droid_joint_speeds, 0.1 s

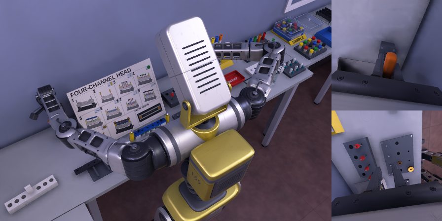R joints 95 64 -105 111 -92 79 -45, 407 -289 172, 0 0 -100, -100 -3 0, 27. L joints 71 28 -71 31 73 -81 -86, 594 352 85, 0 0 -100, 100 3 0, 15. Torso joints 473. Base. Camera -383 428 1216, 54 -37 -76, -53 -84 3

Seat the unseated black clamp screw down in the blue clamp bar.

[0.00, 0.00, 0.00, 0.00, 0.00, -0.01, 0.00, 0.75, 0.31, 0.22, -0.60, 0.35, 0.52, -0.08, 0.21, 1.00, 0.002, 0.000, 0.000, 0.00]
